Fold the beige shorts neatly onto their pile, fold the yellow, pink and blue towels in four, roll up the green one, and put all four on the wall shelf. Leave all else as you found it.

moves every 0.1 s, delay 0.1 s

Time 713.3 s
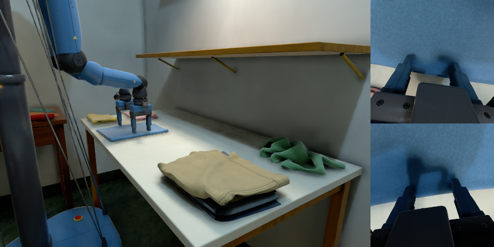C514 R447582534500600499581500558066e399498476 L420583571500600499419500442066e345498564

R500503500 L500503500
R500503500 L500503500
R500502500 L500503500
R500502500 L500503500
R500503500 L500503500
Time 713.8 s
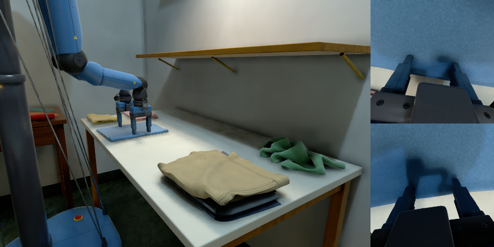C514 R447584534500600499581500558066e399498476 L420584571500600499419500442066e346498564

R500503500 L500503500
R500503500
R500503500500500500490 L500502500500500500490
R500502500500500500490 L500502500500500500490
R500502499500500500490 L500502500500500500490
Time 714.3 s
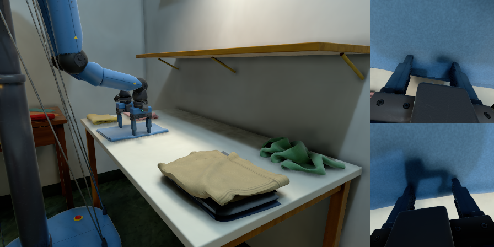C514 R447585534500600499581500558066e400498476 L420585571500600499419500442066e346498564

hold
R500502499
hold
R500502500500500500493 L499502500500500500494
hold
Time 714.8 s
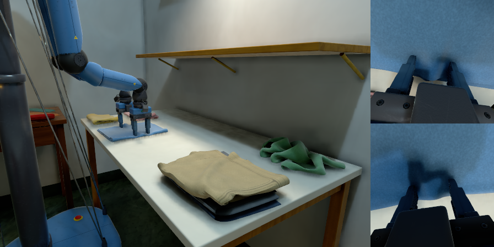C514 R447585534500600500581500558050e399498476 L421585571500600500419500442051e346498564

hold
R500502500 L500503500
R501503500500500500493 L500503500500500501492
hold
L499502500500500500500
hold
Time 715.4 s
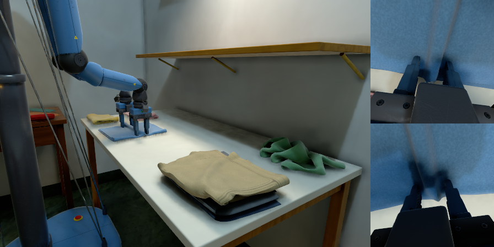C514 R447585534500600500581500558043e400498477 L421585571500600500419500442043e347498564

R500503499500500500492 L499503500500500500492
hold
hold
hold
R500503499500500501492 L499502500500500501493
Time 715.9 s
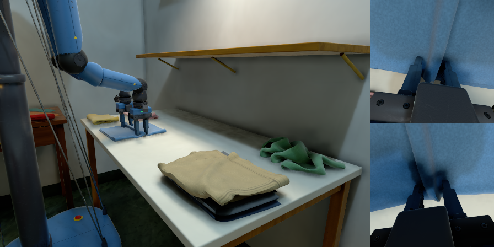C514 R447585534500600500581500558036e400498476 L421585571501600500419500442035e346498564

hold
R500504500 L500503500
L500503500500500500500
R500503499499500500491 L500503500500500500490
L500503500500500500490
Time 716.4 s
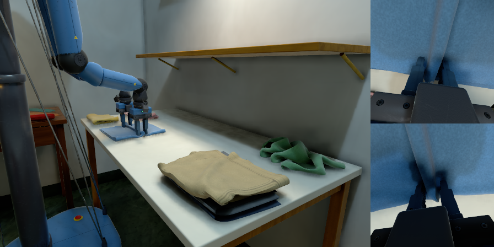C514 R447585534500600500581500558023e400498477 L421585571500600500419500442022e346498564

hold
hold
R500504499500500500490 L499502500500500500493
R500504499500500500490
L499503501500500501493
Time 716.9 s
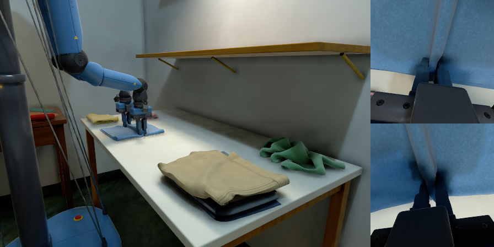C514 R447585534500600500581500558015e400498477 L421585571501600500419501442015e346498564

L499504501500500501493
R501500500500500500500 L501500500500500500503
R501500500500500500509
hold
hold
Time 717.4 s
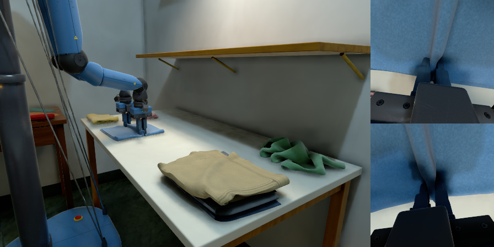C514 R447585534500600500582499558014e400498476 L421585571501600500419501442012e346498564

hold
L499501500500500500497
hold
R500502499500500500492 L500502501500500500492
R500503499
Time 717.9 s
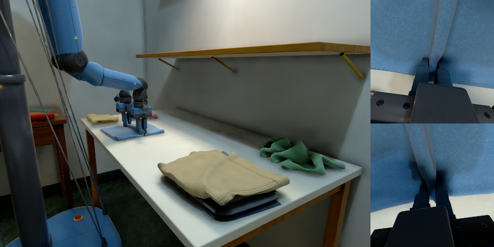C514 R447585534500600500582500558015e400498477 L421585571501600500418501442015e346498564

L500502500
L499503500
R500503499
R500504499 L499503500
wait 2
L499504500
hold
L499503500
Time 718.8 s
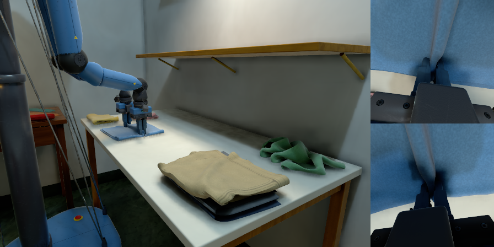C514 R447585535501600501582499558012e400498477 L421586571502600500418501442011e346498564

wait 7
R500499499 L499499500
R501494499 L499494501
R501490500500500499500 L500489501501500500500
R501487500501500499490 L500485501
R500484500501499499500 L499484500501499499500
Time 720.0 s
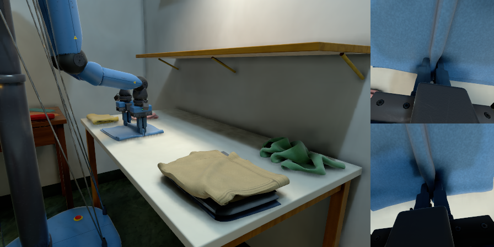C514 R448582534501600500582499558011e399498476 L421583571502600500418501442011e345498564

R500483500 L500483500501499499500
R501483500501500499500 L501483501502500499500
R501485500501500499500 L501484501
R501488500500500499500 L500487501
R500490500500500499500 L500490500
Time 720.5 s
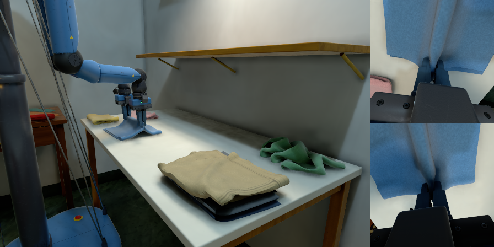C514 R448574534503600503581496558009e396498473 L421574571503600503419504442011e342498564

R500494500 L500494500
L500498500501500500500
hold
L500500500
R500499500 L500499500
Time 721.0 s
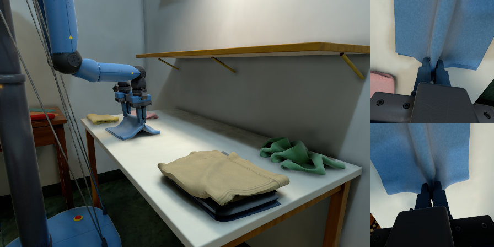C514 R448571534504600503581496558009e396498472 L421571571503600503419504442011e341498564

R500495500501499499500 L500495500500500499500
R500490500501499498500 L500490500501500498500
R501487500501500498500 L501487501502500498500
R501487501501500498500 L501487501502500498500
R501486501502500498500 L501486501501500498500
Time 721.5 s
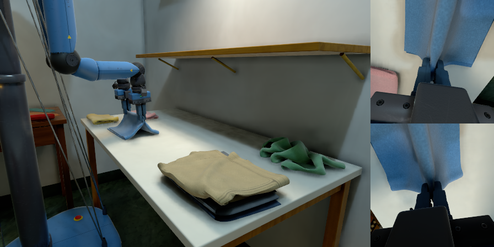C514 R448566535506600504581493558009e395498471 L422566572506600505419508442011e339498564

R502485501502500497500 L501485502501500498500
R502485501502500497500 L502485502502500498500
R502484502502500497500 L503484502502500497500
R502484502502500497500 L503484502502500497500
R503484502502500497500 L503484503502500497500
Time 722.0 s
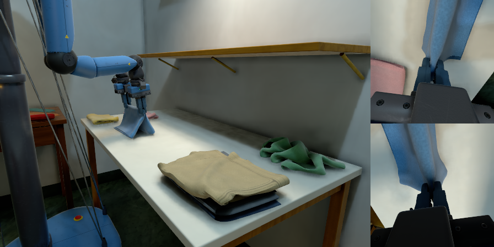C514 R449558536511599508581487558009e393498469 L423558573511599508419513443011e337498564

R504484503502500497500 L503484503502501497500
R504484503502501497500 L504485503502501497500
R504485503502501497500 L505486503502500497500
R504487503502500497500 L505486504503500497500
R505488504503500496500 L505488504503500497500
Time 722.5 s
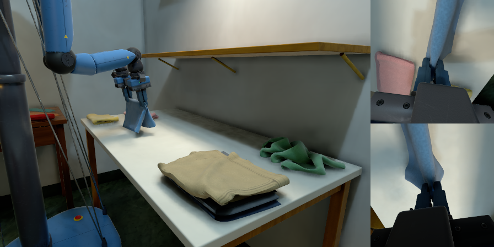C514 R451550537516598511580481556009e393498468 L425550574516598511420520444011e336498564

R505490504503500496500 L506490504502500496500
R505492504503500496500 L507492504502501496500
R506495505503500496500 L507495505503501496500
R507497506503500495500 L508497506503500496500
R509499507503500495500 L509499507503500495500
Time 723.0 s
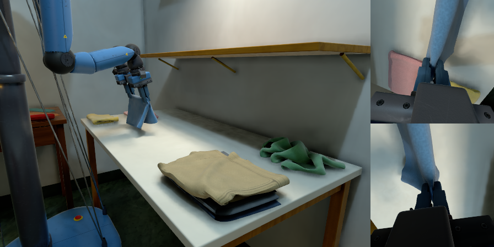C514 R454545539523596516579472555009e392498467 L429545577523596516421528446011e336498564

R511500508504501494500 L512499509504501494500
R514500510504501494500 L514500511504501494500
R516500512504500494500 L517500513504500495500
R518499514504500494500 L519500515504500495500
R520500516504501494500 L521500516504500494500
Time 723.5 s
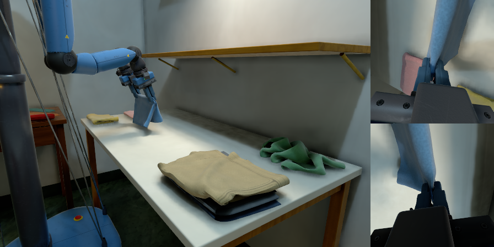C514 R462545545533592522576461552009e393498469 L437545583533592522424539449011e338498564

R522500517504501494500 L522500517504500494500
R523500517504500494500 L523500518504500494500
R523500517504500494500 L524500518504501494500
R523500518504500494500 L524500518504501495500
R523500518504501494500 L524500519503500495500
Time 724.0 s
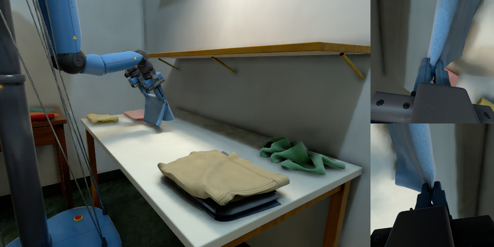C514 R474546554542587528572450548008e398498475 L449546592542586528428551453011e345498565

R523500518504501494500 L523500518503500494500
R523500517504500494500 L523500518504501494500
R521500516504500494500 L522500517504501495500
R520500516504500494500 L520500516503500495500
R519500515504501495500 L519500514503500495490
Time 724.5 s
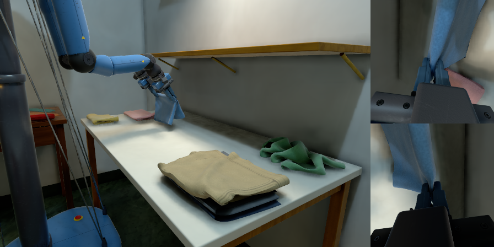C514 R487546564551580533567440544008e405497483 L462546602551580532433560457011e353497567

R517500513504501495500 L518500513504500495500
R515500512503500495500 L515500512504500495500
R514500510503500495500 L514500511503500495500
R512500509503500496500 L511500509502500496500
R510500508502500497500 L510500508502500497500
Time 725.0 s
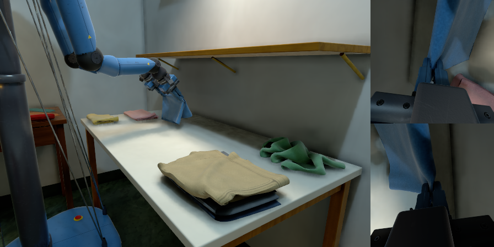C514 R496547571557573537562432540008e410496488 L471547609557573537438568460009e360496569

R508500507501500498500 L509500507
R507500506501500498500 L507501506
R507501505 L506501505500500499500
R506501504501501499500 L506501505
R505500504 L505501505501500499500
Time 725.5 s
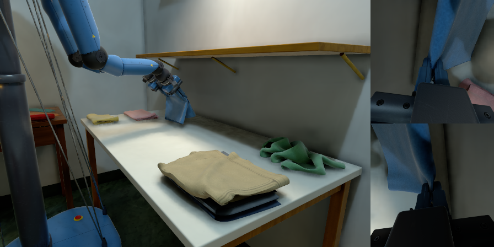C514 R500548574559571538560430539008e413495492 L476548612559571538440570461009e364494570

R504501504501500499500 L505501504
R505501504 L504500503
R504501503 L503500503
L502501501
R500500500 L501500500
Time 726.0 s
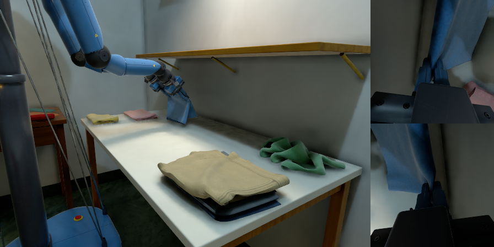C514 R503548576560571538560429538008e415494494 L478548614560571538440571462009e367493571

hold
hold
hold
hold
hold
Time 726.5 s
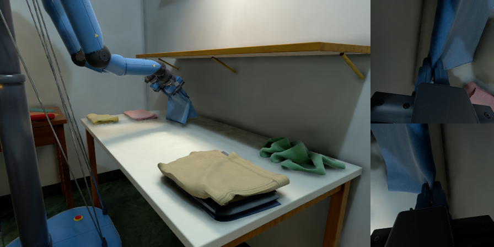C514 R502548576560571538560429538008e415494494 L478548614560571538440571462009e367493571

hold
hold
hold
hold
hold
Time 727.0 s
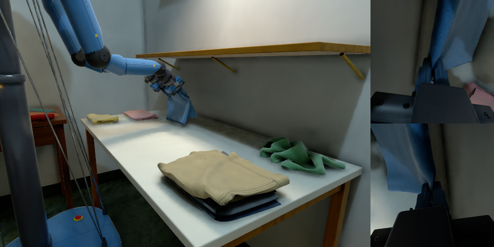C514 R502548576560571538560429538008e415494494 L478548614560571538440571462009e367493571

hold
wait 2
R498501498 L497501498500500499500
R495503496 L494503496
R493504495501500498500 L493505495
R493505495 L493505495
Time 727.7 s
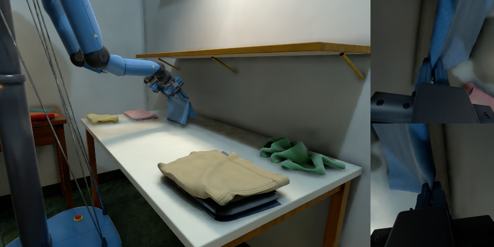C514 R501550575560571538559429538008e415494493 L477550613560570538441571462009e366494571

R492506494 L492506495501500499500
R492506494 L491507494
R491507494501501499500 L490508494
R490508493501501498500 L490508494500500499500
R490509493501500498500 L489509493501501498500
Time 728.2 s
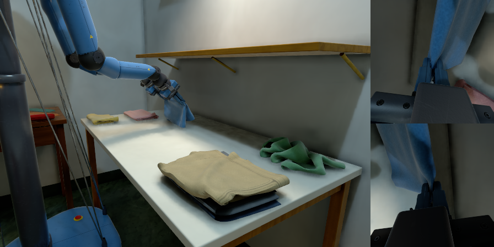C514 R496554572561569538559428537008e411495490 L472553610561570538441572462009e361495569

R489510493501500498500 L489509493
R488511492501500498500 L489511493501500498500
R488511492502500498500 L489511492501499498500
R489512492502500498500 L488512492501500498500
R489513492501500497500 L488513492501500498500
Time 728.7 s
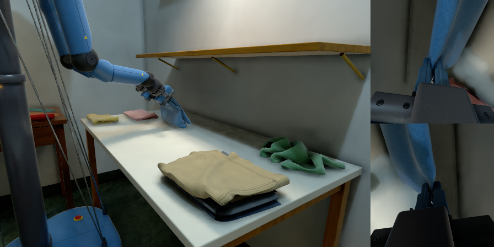C514 R490559568563567540556425536008e406497485 L466559606563567539444574464009e355497567

R488513492501500497500 L488513492502500498500
R488512493502500498500 L487513492502500498500
R488513492502500498500 L488513493501500498500
R488513492 L488514493501500498500
R489514493501500498500 L489514493501500498500
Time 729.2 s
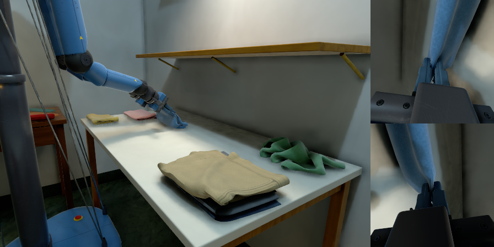C514 R484566564565564541554423534008e402498481 L460566602565564541446577466009e349498566

R489514493502500497500 L489514493501500498500
R489513493 L489514493
R490512493501500498500 L489512493501500498500
R491511493501500498500 L490511494
R491510494501500498500 L491511494501500499500
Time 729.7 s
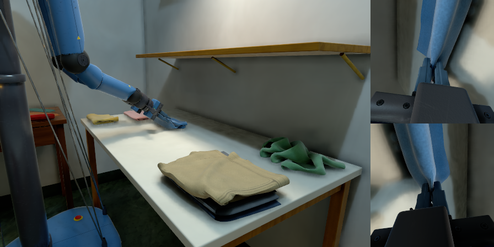C514 R478574560567560542551420533008e400498478 L454574598568560542449580468009e346498565

R492510494501500498500 L492510495501500499500
R493509495 L492509495501500498500
R493508495501500499500 L493508495
R494506496501500498500 L493507495500500499500
R494505496501500498500 L494506496500500499500
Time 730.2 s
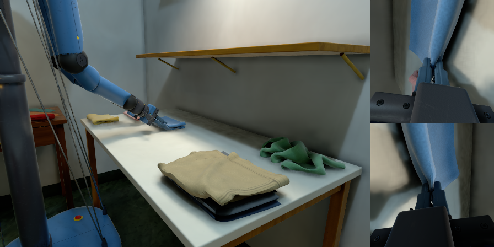C514 R474580557569558543549419531008e399498477 L450579595569558543451581469009e345498564

R495504497 L495505497501500499500
R497503498 L497503499
L499501500
hold
hold
R501497500500500500510 L500497500500500500510
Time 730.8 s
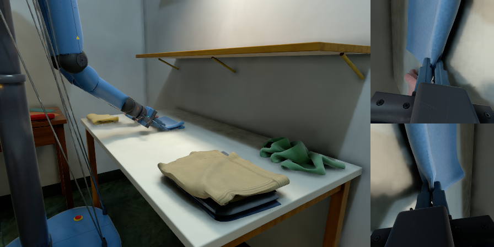C514 R472582556569557544548418531008e399498477 L448581595570557543452582470009e344498564

R500494500 L500495500
R500494499 L499495500
R500495499501500499520 L500496500500499500519
R500496500 L500497500
R500498500500500500508 L500497500500500500504
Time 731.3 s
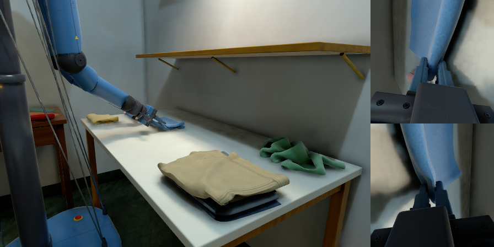C514 R472579556569557544548418531022e398498476 L448580595569557544452582469026e343498564

hold
R501499499
R500498497 L499499499
R498498496500501501500 L497498498499499500500
R495496493500501502500 L493496496498499501500
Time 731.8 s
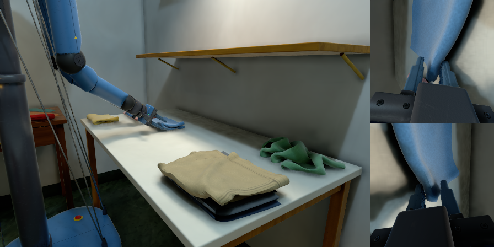C514 R472579556569557544548418531030e398498475 L448579595569557544452582469030e342498564

R491493491500501502503 L489493493498499501500
R490490489500501502500 L488490492498499501500
R491489490500501503500 L488490493498499501503
R494489491501502504500 L492489495497498501500
R498490493502505504503 L496489498495496501505
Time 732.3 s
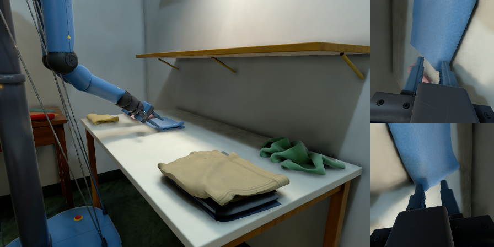C514 R468575551567561542553420530032e393498467 L442575591567560543451580465030e334498564

R501490495504508506500 L498490500492493500500
R502490496506510508500 L499490500491490499507
R503489495506512508500 L499490500490490499500
R502489495506512508504 L499489500490490499500
R502489495506512509500 L499489501490490498500
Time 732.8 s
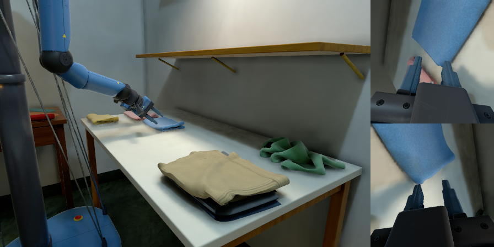C514 R468569548566565537566426514035e391498464 L441569590562567542457573447037e331498564

R502488494506512509500 L499488501490490498505
R502488494506512508500 L498488501490489499500
R502488495506512508505 L498488501490489499500
R503487495506512508500 L499487501490490499500
R503486495506512509500 L499487501490490499504
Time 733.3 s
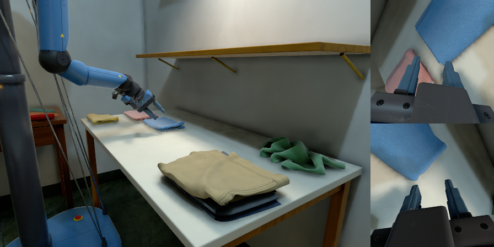C514 R469563545562572531577437490044e390497463 L440563591555573540471562427042e331498563

R503486495506512509500 L498486501490490499500
R503486495506512508504 L498486500490490499500
R503486494506512508500 L498486500490490499500
R502485494506512508500 L499485501490490498505
R503485494506511508500 L499484501489490498500
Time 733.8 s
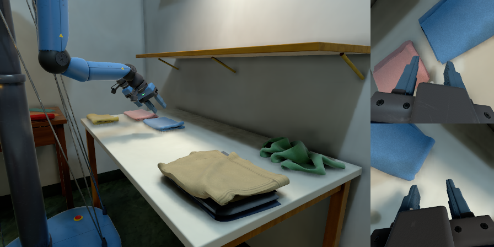C514 R470555542557578526581453465048e389497463 L439555591549579535488547412046e331498563

R503485494506511508505 L498484501489490499500
R503484494506512509500 L498484501490490499500
R502483494506512509500 L498484501490490499504
R503483494506512508500 L498483501490490499500
R503483494506512508504 L499482502490490499500
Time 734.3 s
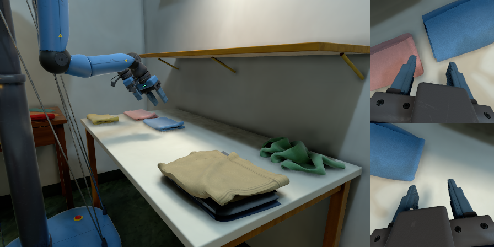C514 R472546538549584524577472442053e390498465 L438547592545585528507528404055e332498563

R503482493506512508500 L499482502490490499500
R503482493506512508500 L498482501490489499505
R503481494506512509500 L498482501490490499500
R503482494506511508500 L498482501491491499500
R502489496503506505500 L499488501494494499500
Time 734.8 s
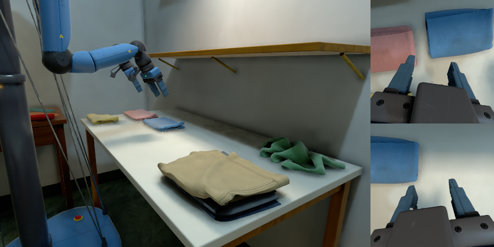C514 R473536535541588524564491424057e391498468 L437537592543588520526509404060e335498563

R501496499501502502503
hold
hold
hold
hold
